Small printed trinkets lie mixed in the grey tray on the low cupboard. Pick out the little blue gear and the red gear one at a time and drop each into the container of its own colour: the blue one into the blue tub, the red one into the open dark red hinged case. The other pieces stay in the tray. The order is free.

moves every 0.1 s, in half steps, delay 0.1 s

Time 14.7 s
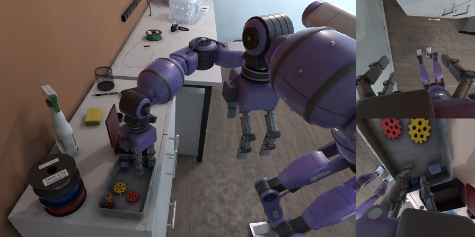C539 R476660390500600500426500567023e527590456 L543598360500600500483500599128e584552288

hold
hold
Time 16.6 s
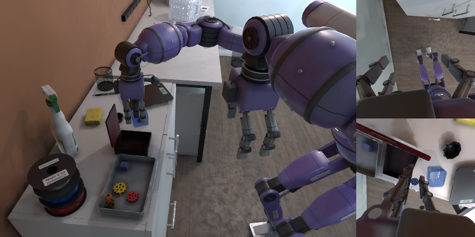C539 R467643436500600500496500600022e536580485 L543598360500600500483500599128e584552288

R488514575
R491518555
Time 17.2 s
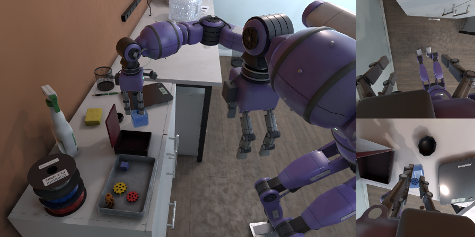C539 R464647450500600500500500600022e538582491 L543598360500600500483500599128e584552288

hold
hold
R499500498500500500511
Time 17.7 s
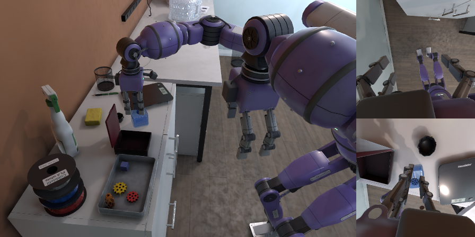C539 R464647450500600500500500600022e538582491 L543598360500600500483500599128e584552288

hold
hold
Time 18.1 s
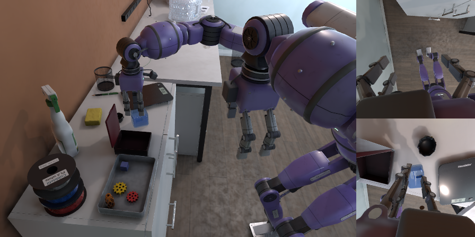C539 R464647450500600500500500600033e538582491 L543598360500600500483500599128e584552288

hold
hold
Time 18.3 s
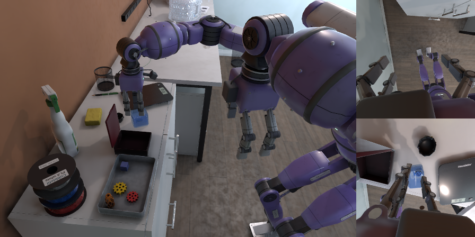C539 R464647450500600500500500600033e538582491 L543598360500600500483500599128e584552288

R501488488
R503476471500502500517
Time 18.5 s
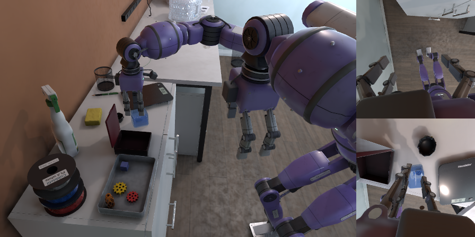C539 R464646449500600500500500600033e538581491 L543598360500600500483500599128e584552288

R505470445500506500500
R510474425500508500500e482482462
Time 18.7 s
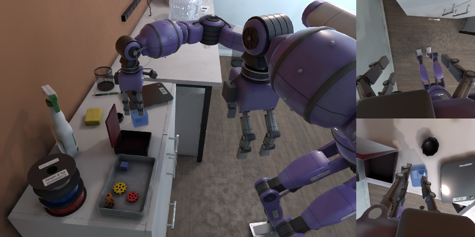C539 R465642444500600500503500600033e537580488 L543598360500600500483500599128e584552288

R509482407500510500500
R510490400500514500500
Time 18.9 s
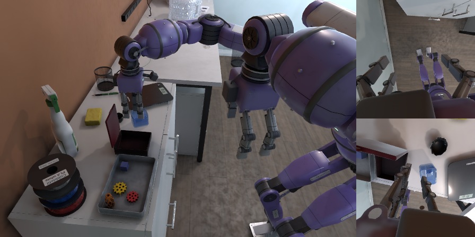C539 R466640434500600500506500600047e535578483 L543598360500600500483500599128e584552288

R511498397502516499500
R511500397500516500500
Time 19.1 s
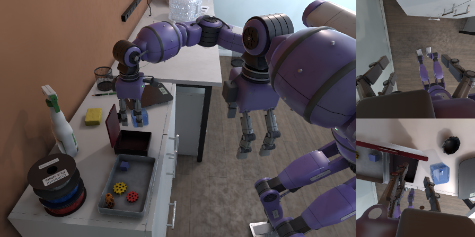C539 R467640423500600500512500599050e532579476 L543598360500600500483500599128e584552288

R511500397500516500500
R510498400500518500500
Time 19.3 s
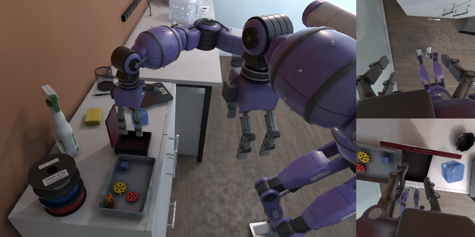C539 R468640414500600500517500599050e531579472 L543598360500600500483500599128e584552288

R511500397500518500500
R511500397498516501500
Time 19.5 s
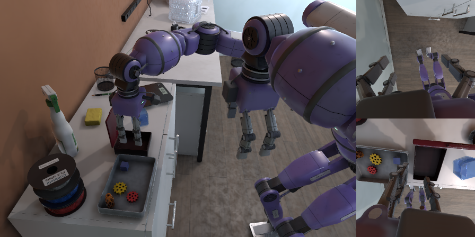C539 R470640400500600501526499597050e528579460 L543598360500600500483500599128e584552288

R511500397498516501500
R509500398500516500500
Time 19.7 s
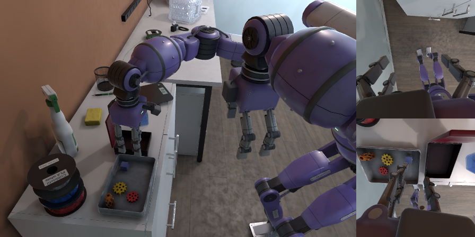C539 R471640389500600500532500595050e528580451 L543598360500600500483500599128e584552288

R511500397500514500500
R512504399498512501500
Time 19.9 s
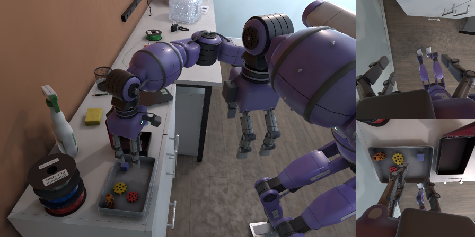C539 R472640377501600500537499593050e528580440 L543598360500600500483500599128e584552288

R510520408499508503500
R508536421501506502500
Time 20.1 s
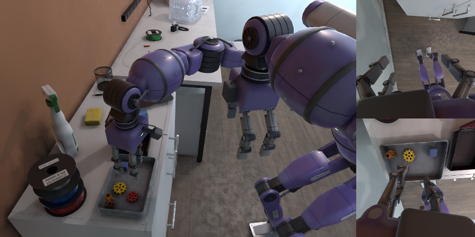C539 R473642367500600500540500592050e529582430 L543598360500600500483500599128e584552288

R504546448
R500548475498500501500
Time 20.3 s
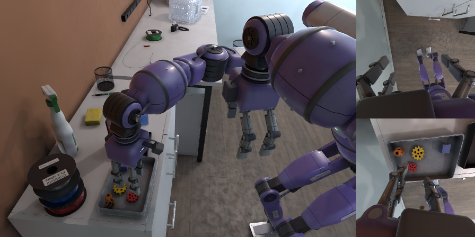C539 R474647360500600501542499591050e531585422 L543598360500600500483500599128e584552288

R500536496
R500520500
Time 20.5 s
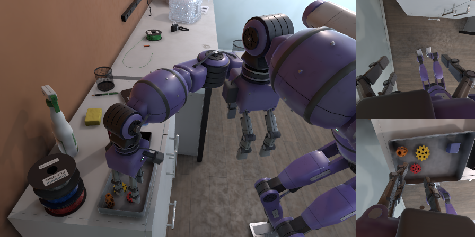C539 R474650359500600500541500591050e531586421 L543598360500600500483500599128e584552288

R500508500
hold
